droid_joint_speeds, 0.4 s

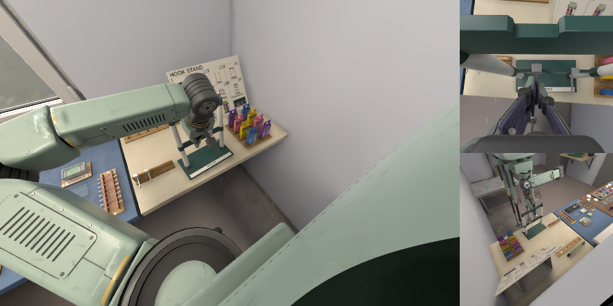R joints -41 108 76 132 90 90 84, 616 -159 180, 39 2 -92, 6 -100 0, 3. Torso joints 617. Base. Camera 220 -42 591, 53 -35 -77, -56 -83 0

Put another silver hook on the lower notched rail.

[0.01, 0.00, 0.02, 0.01, 0.02, -0.01, -0.01, 1.00, 0.000, 0.000, 0.000, 0.000]
